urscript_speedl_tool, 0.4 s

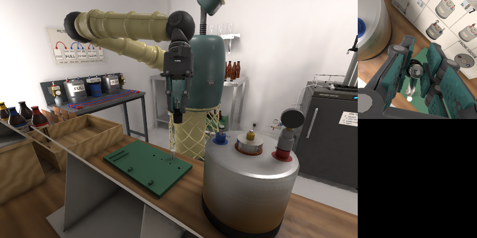R -6 137 433, -5 88 -47, -99 0 11, 20. Camera 1219, 0 38 93, 100 1 0

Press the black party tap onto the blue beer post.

speedl(in_tool([0.088, -0.208, -0.024, -0.40, 0.01, 0.77]), a=5)
rq_move(233)
